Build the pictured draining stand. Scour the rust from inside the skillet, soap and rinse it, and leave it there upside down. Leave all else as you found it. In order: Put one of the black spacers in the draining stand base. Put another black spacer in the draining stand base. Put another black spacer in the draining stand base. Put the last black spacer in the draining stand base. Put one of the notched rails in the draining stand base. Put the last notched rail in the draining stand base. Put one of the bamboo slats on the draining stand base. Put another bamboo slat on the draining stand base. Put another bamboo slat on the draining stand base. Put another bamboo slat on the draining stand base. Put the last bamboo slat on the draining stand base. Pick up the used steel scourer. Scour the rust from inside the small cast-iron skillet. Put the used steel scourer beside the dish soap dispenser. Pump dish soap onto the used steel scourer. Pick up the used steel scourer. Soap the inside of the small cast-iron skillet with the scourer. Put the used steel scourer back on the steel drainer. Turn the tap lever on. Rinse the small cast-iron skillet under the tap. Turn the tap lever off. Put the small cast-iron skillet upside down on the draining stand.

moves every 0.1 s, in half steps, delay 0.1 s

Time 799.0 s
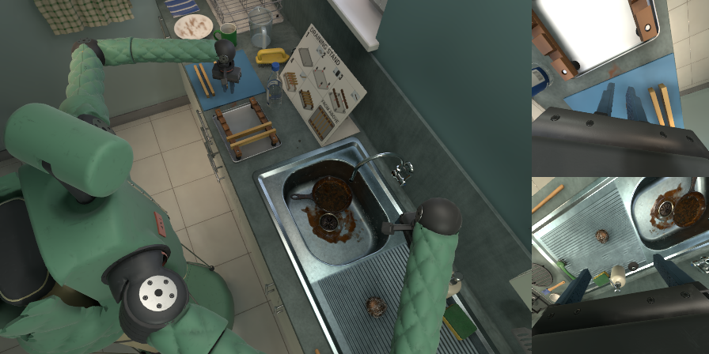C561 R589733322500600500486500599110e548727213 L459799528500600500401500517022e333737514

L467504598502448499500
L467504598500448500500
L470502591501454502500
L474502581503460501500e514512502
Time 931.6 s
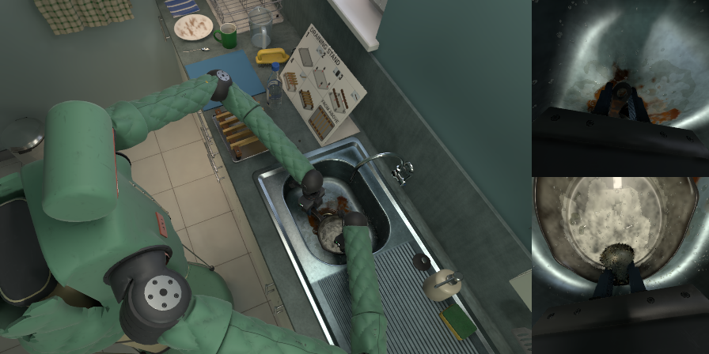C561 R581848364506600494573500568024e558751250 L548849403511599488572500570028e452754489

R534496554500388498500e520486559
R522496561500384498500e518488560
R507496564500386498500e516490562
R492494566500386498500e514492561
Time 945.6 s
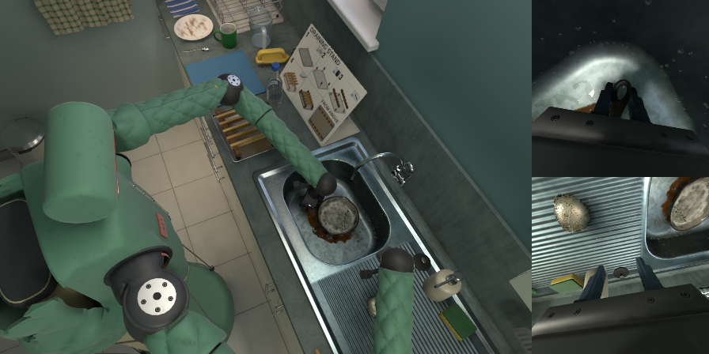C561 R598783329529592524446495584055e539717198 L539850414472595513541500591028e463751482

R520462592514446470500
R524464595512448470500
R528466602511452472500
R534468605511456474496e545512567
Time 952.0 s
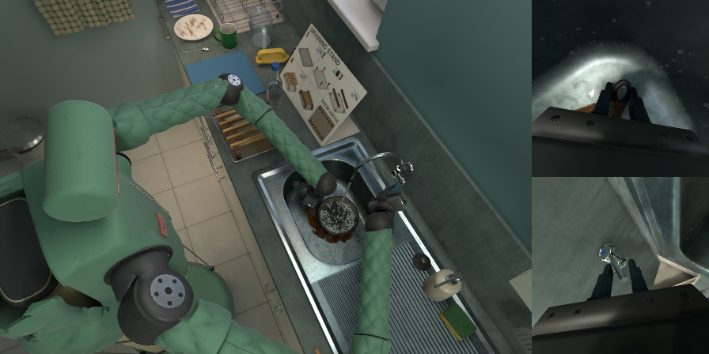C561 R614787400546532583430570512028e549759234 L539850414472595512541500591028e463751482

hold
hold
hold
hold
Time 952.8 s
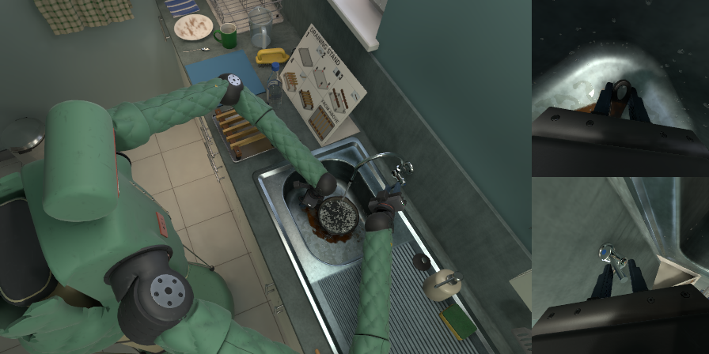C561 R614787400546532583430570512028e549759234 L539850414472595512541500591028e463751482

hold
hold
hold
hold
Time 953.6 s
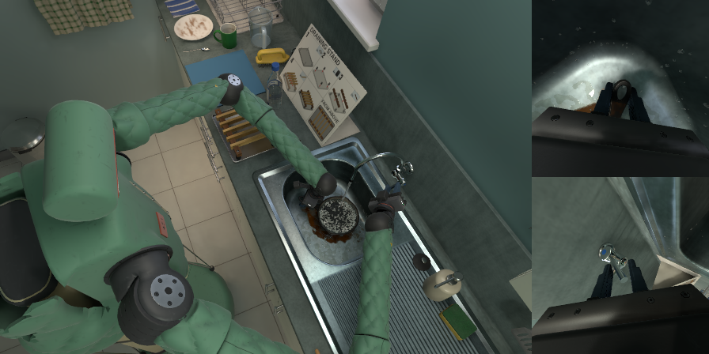C561 R614787400546532583430570512028e549759234 L539850414472595512541500591028e463751482

hold
hold
hold
hold
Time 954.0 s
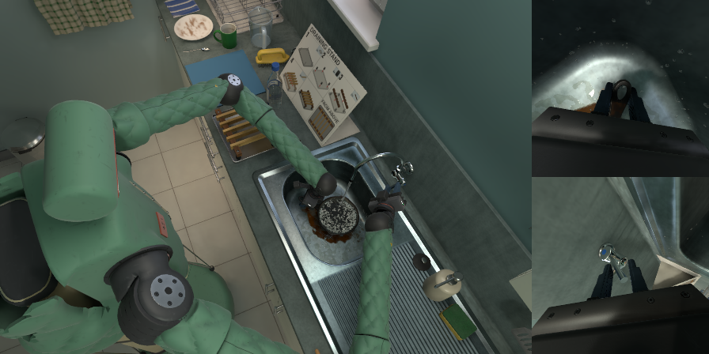C561 R614787400546532583430570512028e549759234 L539850414472595512541500591028e463751482

hold
hold
hold
hold
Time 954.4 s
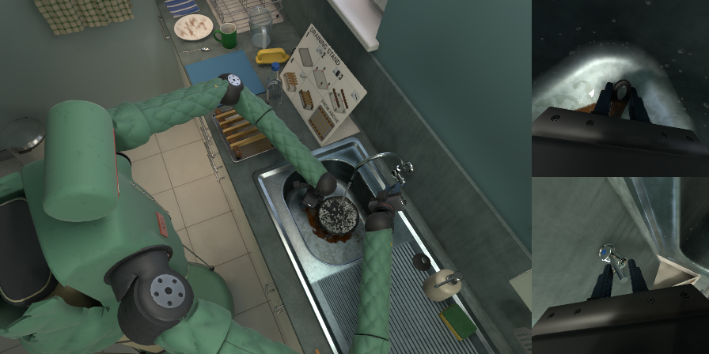C561 R614787400546532583430570512028e549759234 L539850414472595512541500591028e463751482

hold
hold
hold
hold
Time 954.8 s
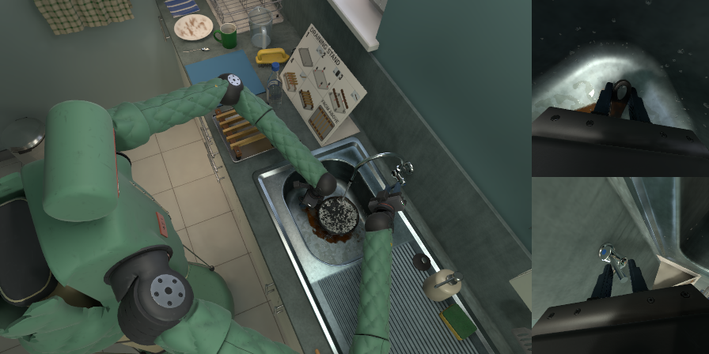C561 R614787400546532583430570512028e549759234 L539850414472595512541500591028e463751482

hold
hold
hold
hold
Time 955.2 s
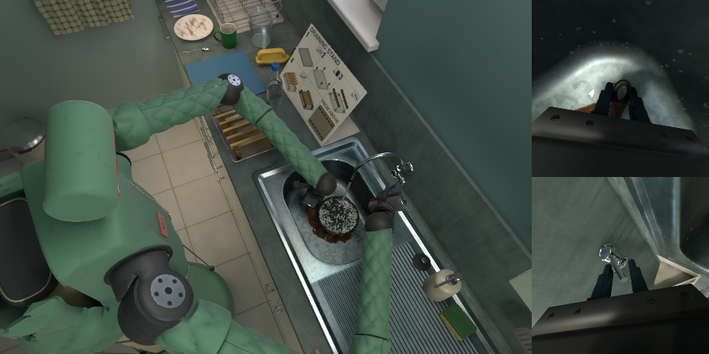C561 R614787400546532583430570512028e549759234 L539850414472595512541500591028e463751482

hold
hold
hold
hold
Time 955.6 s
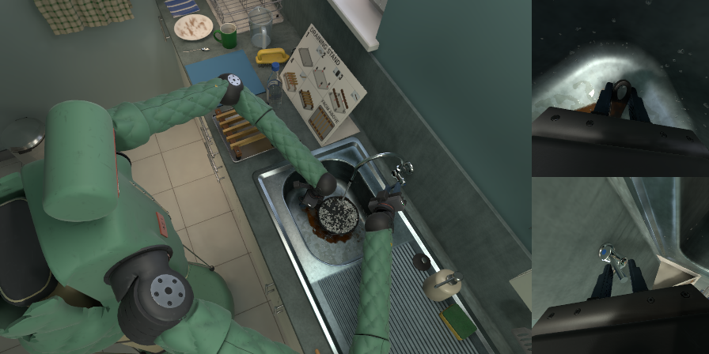C561 R614787400546532583430570512028e549759234 L539850414472595512541500591028e463751482

hold
hold
hold
hold
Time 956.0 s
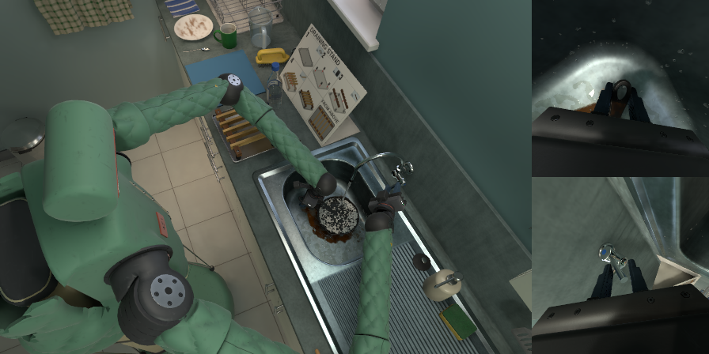C561 R614787400546532583430570512028e549759234 L539850414472595512541500591028e463751482

hold
hold
hold
hold
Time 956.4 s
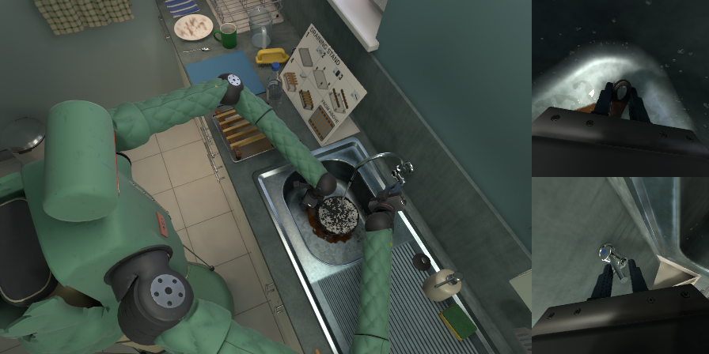C561 R614787400546532583430570512028e549759234 L539850414472595512541500591028e463751482

hold
hold
hold
hold
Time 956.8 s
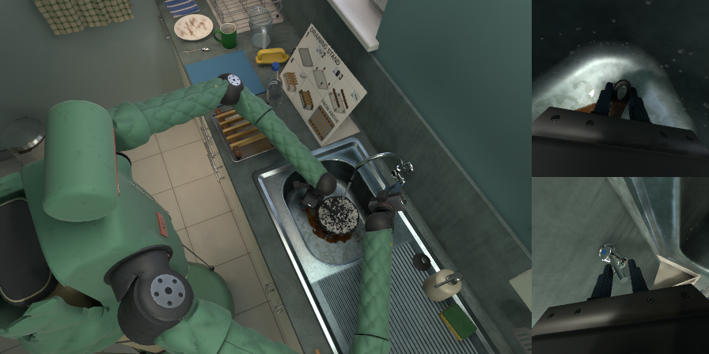C561 R614787400546532583430570512028e549759234 L539850414472595512541500591028e463751482

hold
hold
hold
hold
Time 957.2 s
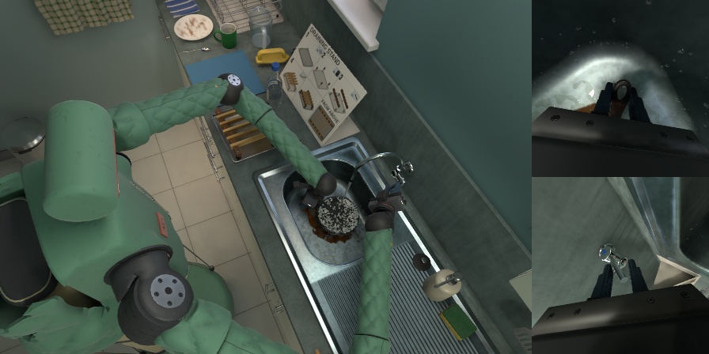C561 R614787400546532583430570512028e549759234 L539850414472595512541500591028e463751482

hold
hold
hold
hold
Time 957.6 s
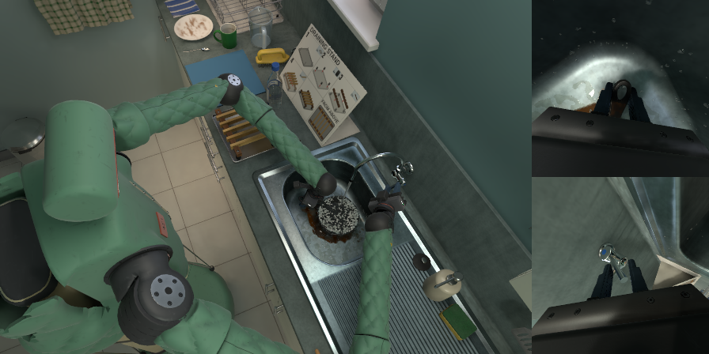C561 R614787400546532583430570512028e549759234 L539850414472595512541500591028e463751482

hold
hold
hold
L502472499497500495500
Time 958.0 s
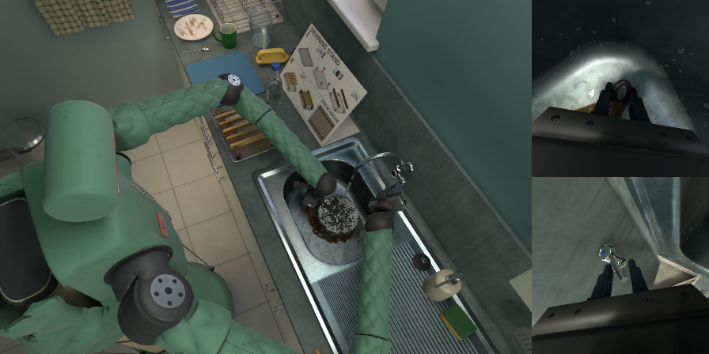C561 R614787400546532583430570512028e549759234 L539850414472595512541500591028e463751482

L507450498496498491500e497482512
L511434497495498486500e498470516
L514432495493498486500e496474516
L518430494493496486500e494476515
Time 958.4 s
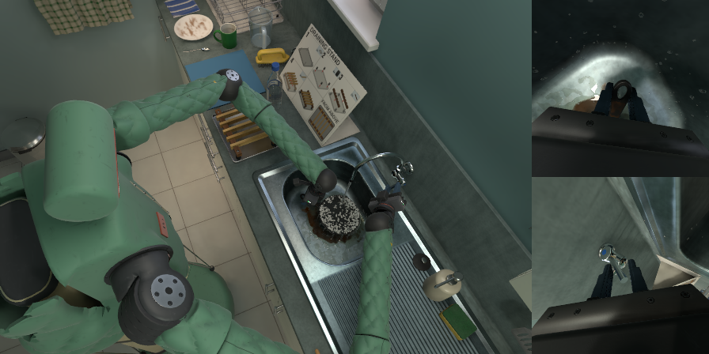C561 R614787400546532583430570512028e549759234 L541841413478597510541500591027e461745486

L518430492493496486500e495482511
L521432489495498486500e500480506
L524436487495500488500e508480500
L525438482495500488500e514482495
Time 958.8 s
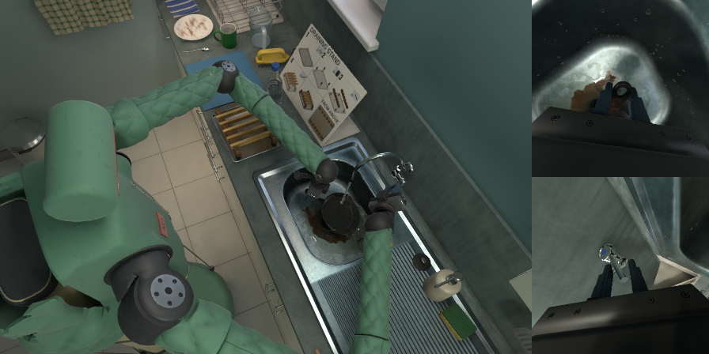C561 R614787400546532583430570512028e548759234 L545827411488599505540500592028e460740489

L528440480495500488500e514486493
L525446482496500491500e515488491
L518458486496500493500e515494489
L510474492e510498492
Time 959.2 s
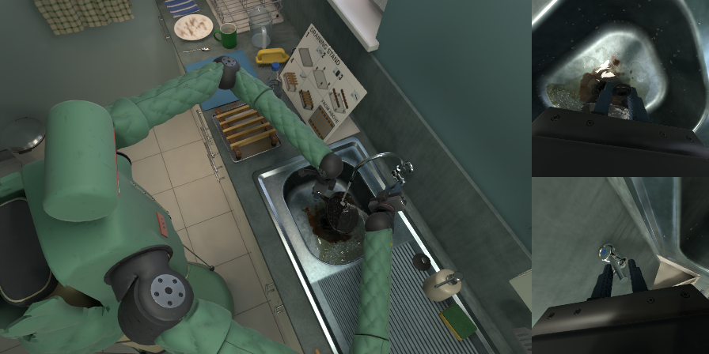C561 R614787400546532583430570512028e549759234 L551816407495600502539500592028e461737489

Le508502492
hold
L494498500
L484514506503500503500
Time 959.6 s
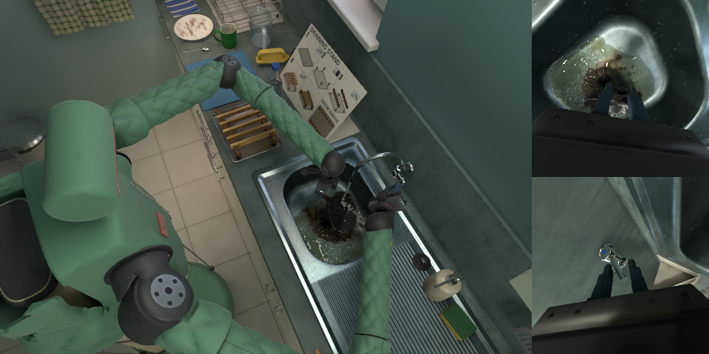C561 R614787400546532583430570512028e548759234 L553815406496600501539501592028e461736489

L474532512504500507500
L469546515504500509500
L469550517503500511500
L471552516505500512500e505524487
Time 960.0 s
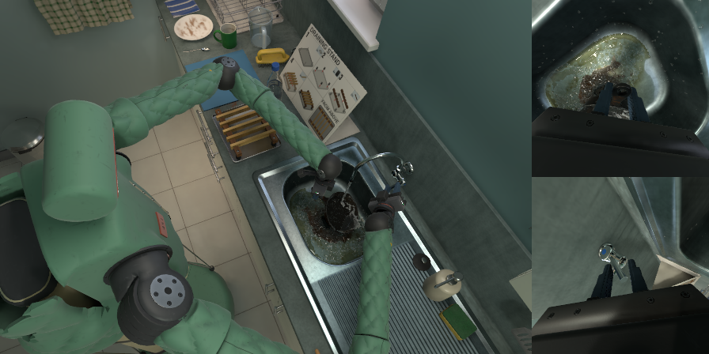C561 R614787400546532583430570512028e548759234 L548823409491600503540500592028e460740489

L472554514505500512500e511526482
L474554512507502512500e511526480
L476554513507502514500e514528477
L479556509507502514500e517528473
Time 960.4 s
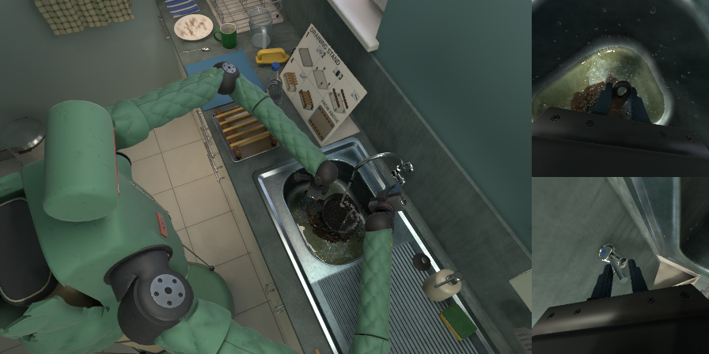C561 R614787400546532583430570512028e549759234 L542835412483598507540500592028e461745487

L481556510505502514500e517532471
L485550509505502512500e518530469
L488540507506500510500e517526471
L491522502e514516479
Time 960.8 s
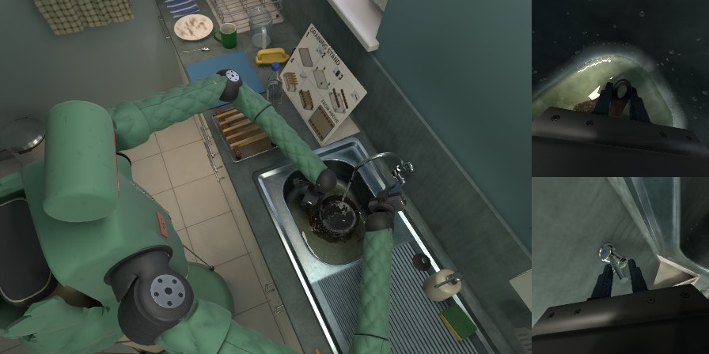C561 R614787400546532583430570512028e549759234 L539847413473596511542501591028e463750483

L496506501
hold
hold
hold
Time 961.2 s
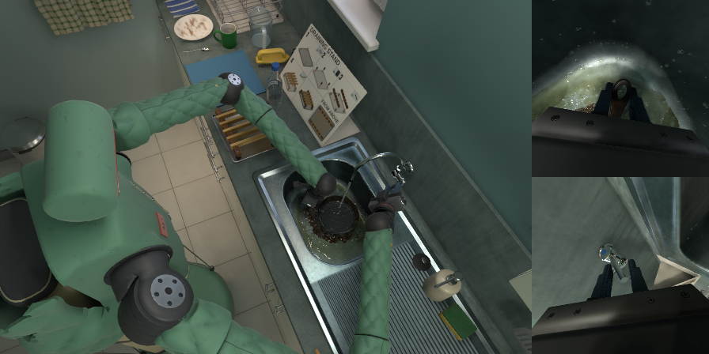C561 R614787400546532583430570512028e549759234 L539850414472595513541500591027e463750482

hold
hold
hold
hold
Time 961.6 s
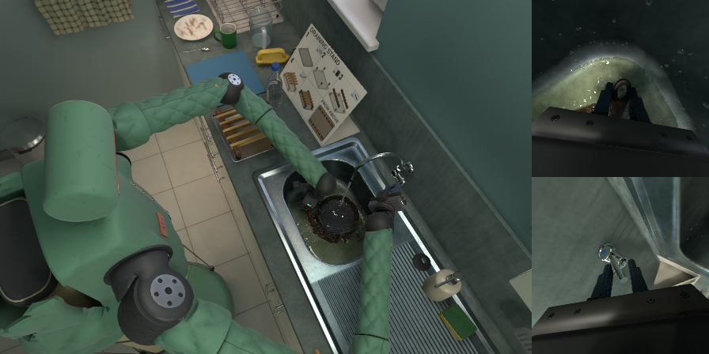C561 R614787400546532583430570512028e549759234 L539850414472595513541500591027e463750482

hold
hold
hold
hold
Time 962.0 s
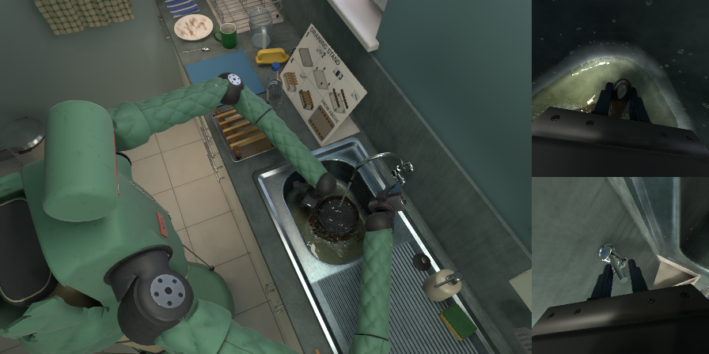C561 R614787400546532583430570512028e549759234 L539850414472595513541500591027e463750482

hold
hold
hold
hold
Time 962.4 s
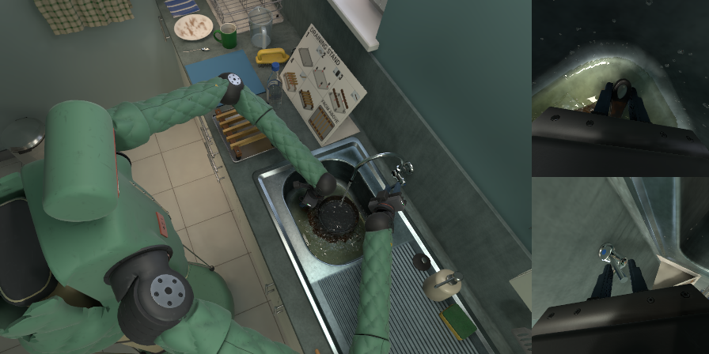C561 R614787400546532583430570512028e549759234 L539850414472595512541500591027e463750482

hold
hold
hold
hold
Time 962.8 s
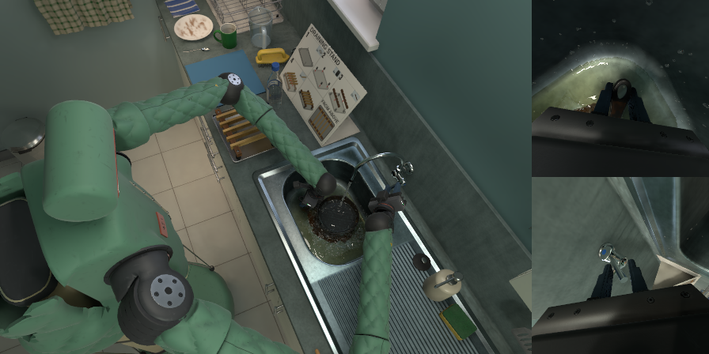C561 R614787400546532583430570512028e549759234 L539850414472595512541500591027e463750482

hold
hold
hold
hold
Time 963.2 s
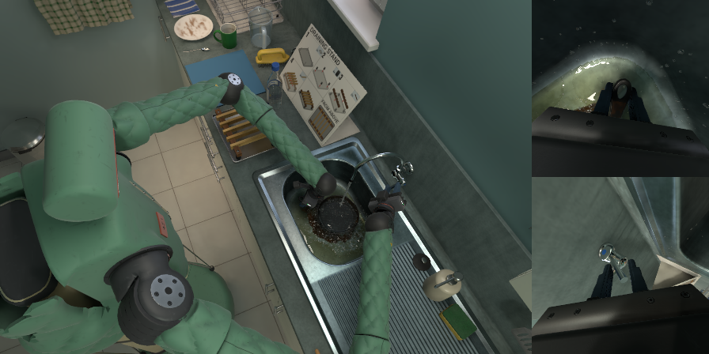C561 R614787400546532583430570512028e549759234 L539850414472595512541500591027e463750482

L498496501500500500510
L498496501500500500508
hold
hold
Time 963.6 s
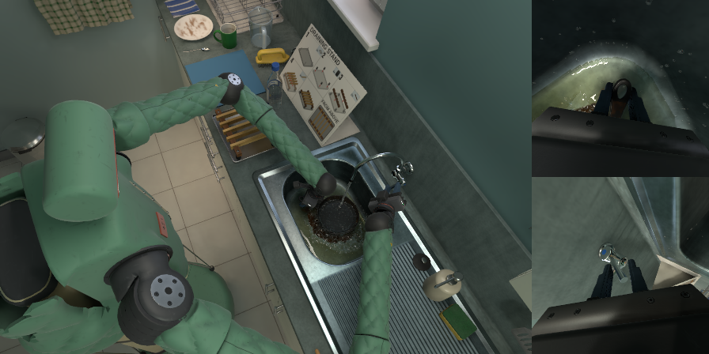C561 R614787400546532583430570512028e549759234 L539850414472595513541500591035e463750482

L496498501
L489498503
L484498506
L482498508
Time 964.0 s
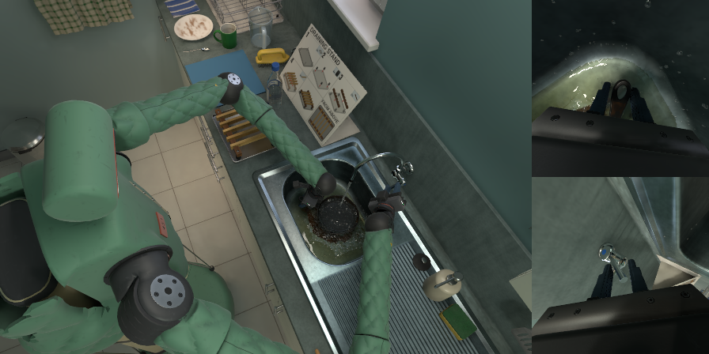C561 R614787400546532583430570512028e549759234 L538850414472595513541500591035e462750483

L484498508
hold
hold
L496496499500500500465
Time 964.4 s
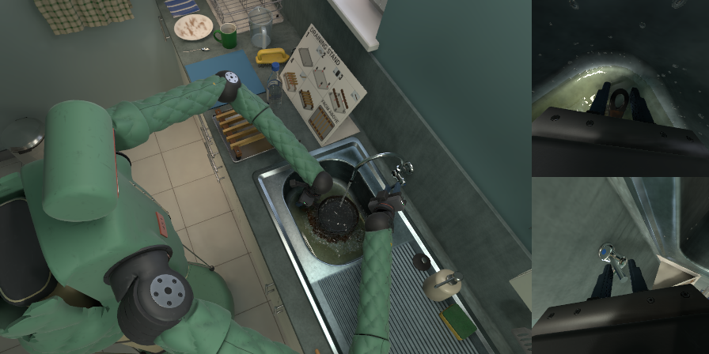C561 R614787400546532583430570512028e549759234 L535850415472595513541500591035e461750484

hold
L498498500
hold
hold
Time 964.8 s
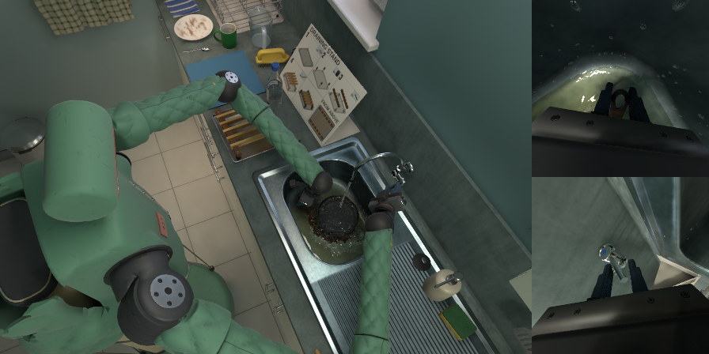C561 R614787400546532583430570512028e549759234 L535850415472595513541500591027e460750484

hold
hold
hold
hold
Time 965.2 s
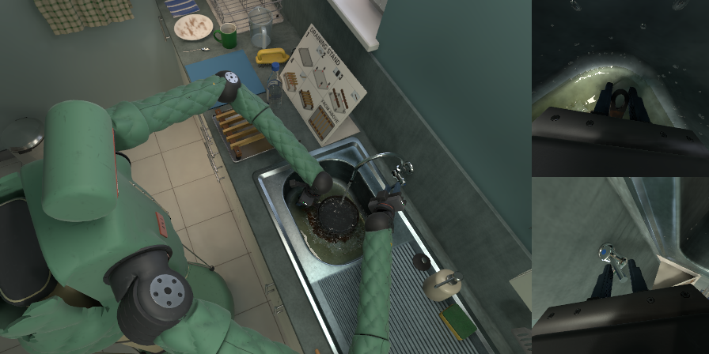C561 R614787400546532583430570512028e549759234 L535850415472595513541500591028e460750484

hold
hold
hold
hold
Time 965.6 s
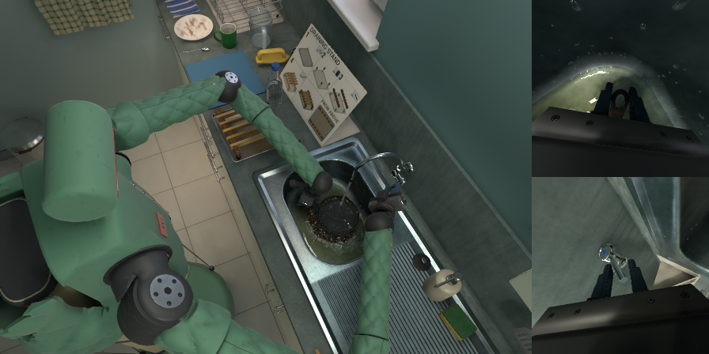C561 R614787400546532583430570512028e549759234 L535850415472595513541500591028e460750484

hold
hold
hold
hold
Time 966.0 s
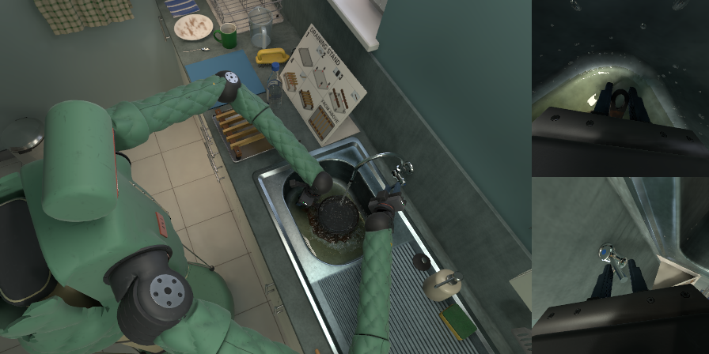C561 R614787400546532583430570512028e549759234 L535850415472595513541500591028e460750484

hold
hold
hold
hold
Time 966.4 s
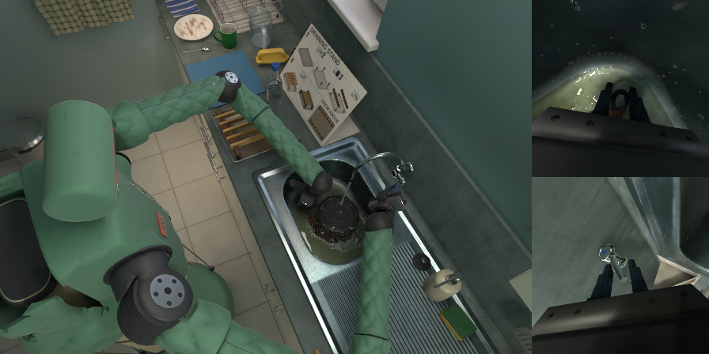C561 R614787400546532583430570512028e549759234 L535850415472595513541500591028e460750484

hold
hold
hold
hold
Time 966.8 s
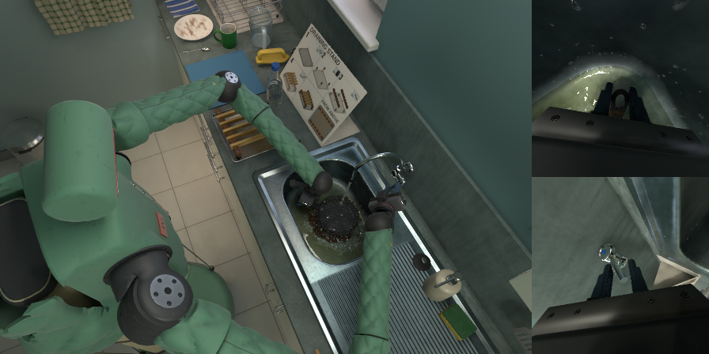C561 R614787400546532583430570512028e549759234 L535850415472595513541500591028e461750484

hold
hold
hold
hold
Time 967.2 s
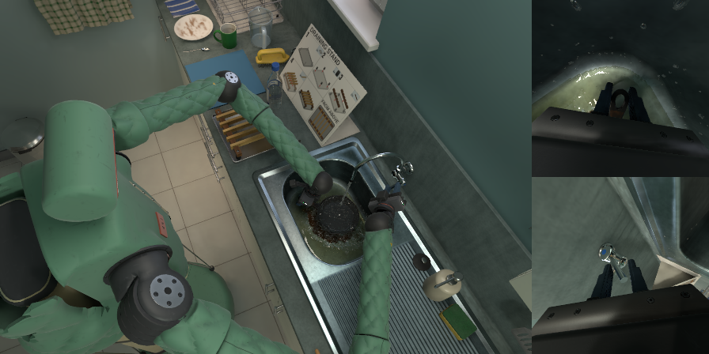C561 R614787400546532583430570512028e549759234 L535850415472595513541500591028e461750484

hold
hold
hold
hold
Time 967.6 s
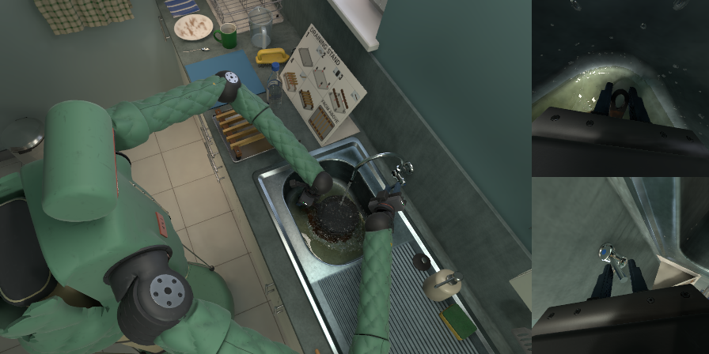C561 R614787400546532583430570512028e549759234 L535850415472595513541500591028e461750484

hold
hold
hold
R500484502500500502500
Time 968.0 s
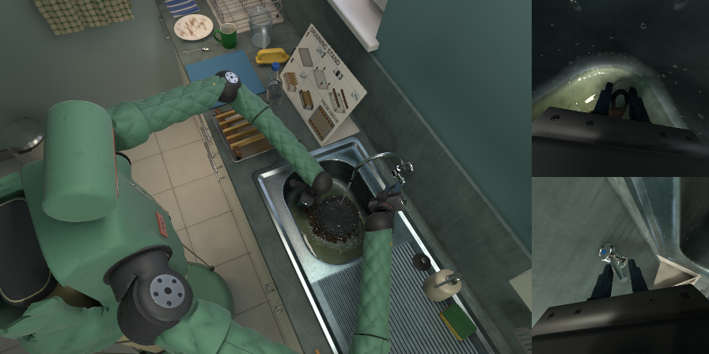C561 R614787400546532583430570512028e549759234 L535850415472595513541500591028e461750484

R503472503499500506500
R507468506495500513500
R509472506491500520500
R513474505490500524500
